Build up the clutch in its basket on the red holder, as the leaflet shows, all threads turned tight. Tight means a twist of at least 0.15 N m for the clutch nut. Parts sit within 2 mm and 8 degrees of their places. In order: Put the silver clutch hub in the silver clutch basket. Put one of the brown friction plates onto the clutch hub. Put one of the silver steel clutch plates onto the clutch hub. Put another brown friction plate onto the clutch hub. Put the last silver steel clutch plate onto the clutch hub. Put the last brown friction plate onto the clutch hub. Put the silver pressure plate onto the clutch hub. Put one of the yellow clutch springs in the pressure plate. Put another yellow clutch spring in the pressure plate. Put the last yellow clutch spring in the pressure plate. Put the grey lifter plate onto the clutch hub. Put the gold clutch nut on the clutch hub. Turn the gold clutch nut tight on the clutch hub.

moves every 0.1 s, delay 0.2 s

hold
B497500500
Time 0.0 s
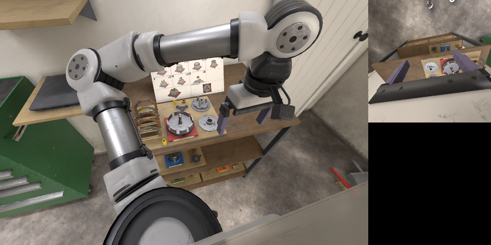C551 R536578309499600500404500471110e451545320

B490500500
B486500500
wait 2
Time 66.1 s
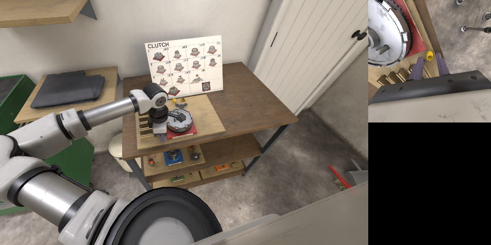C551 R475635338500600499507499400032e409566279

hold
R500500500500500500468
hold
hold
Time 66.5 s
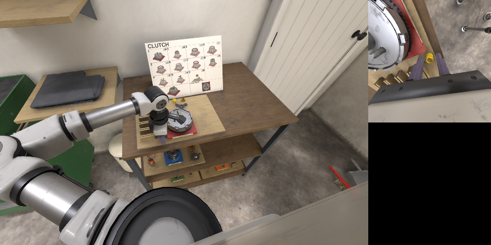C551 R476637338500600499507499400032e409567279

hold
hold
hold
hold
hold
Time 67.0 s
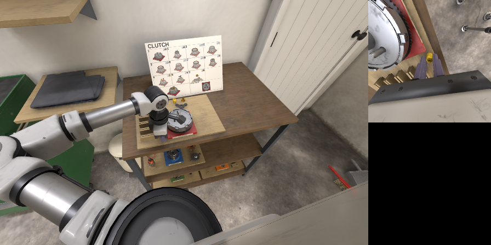C551 R476637338500600499507499400017e409567279

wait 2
R500486500
R501472501
R508461507500502500500
R517460514500504500500
R528469524500506500500
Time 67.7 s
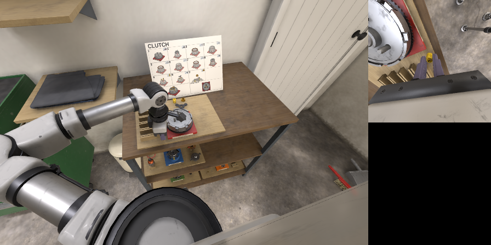C551 R476631338500600500507500400016e410564278

R535480531500507500500
R539486534500508500500
R538489533500508500500
R530494526501506500500
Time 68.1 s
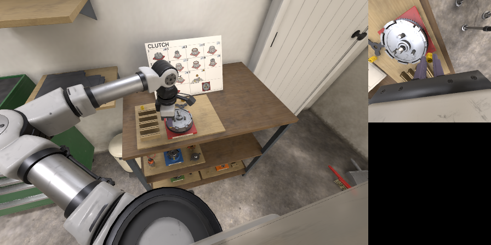C551 R486618347500600499500499400016e417558291

R520500518501504500500
R510502510
hold
hold
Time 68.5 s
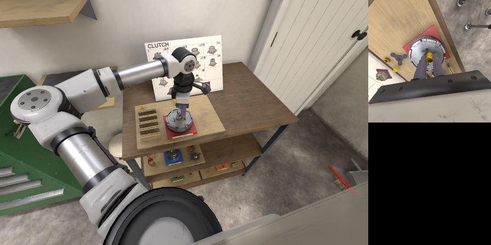C551 R498615358500600499491499400016e427557305

hold
R500502500
R500504500
R500505500
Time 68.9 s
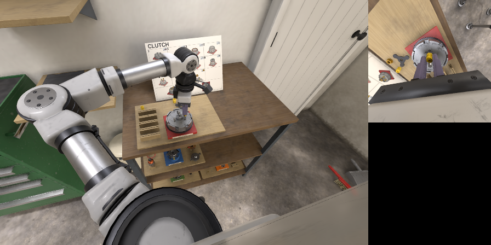C551 R499616359500600500490500400016e428557306

R500506500e499507501
R500506500
R500506500
R499506501
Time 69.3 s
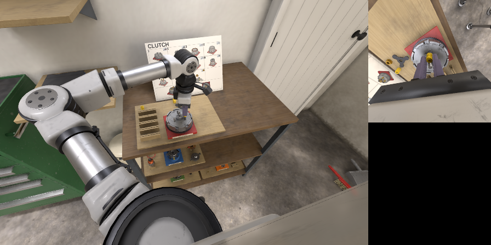C551 R499617359500600500490500400016e427558306

R500506501
R500506500
R500506500
R500506500
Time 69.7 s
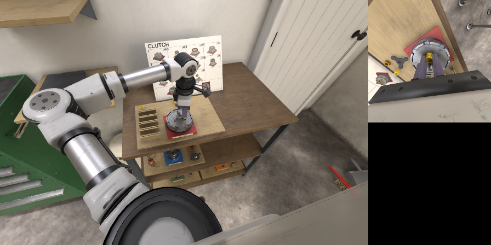C551 R499620359500600500490500400016e427560306

R500506500
R500506500
hold
hold
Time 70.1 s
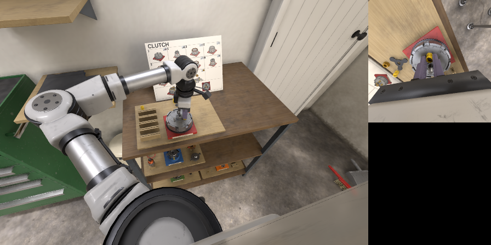C551 R499623359500600500490500400016e427561306

R500500500
hold
hold
hold
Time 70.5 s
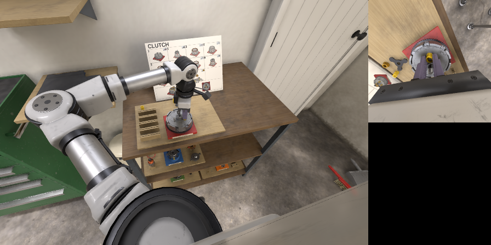C551 R499623359500600500490500400016e427561306

R500500500500500500510
R500500500500500500509
hold
hold
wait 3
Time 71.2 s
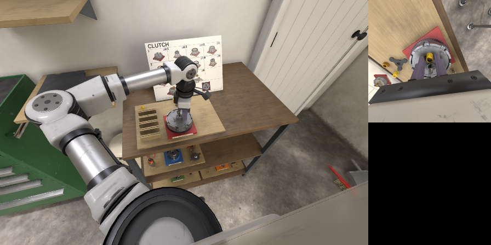C551 R499623359500600500490500400025e427561306

hold
R500487500
R499476502500500500507
R494476515500498500500
R490487531500496500500
R487503542500495500500
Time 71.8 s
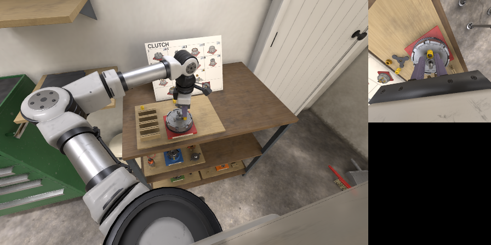C551 R499618359500600500490500400025e427559306

R485516545500495500500
R484523546500495500500
R483524547500495500500
R484524548500495500500
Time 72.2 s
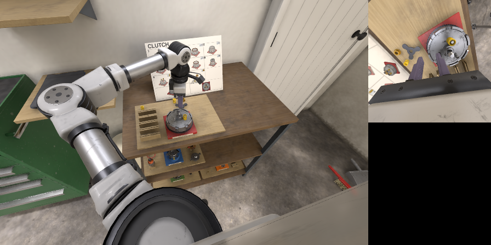C551 R493619377500600499498499400032e432560311

R484523547501495501500
R487519539501495501500
R490515529
R494508517501498500500
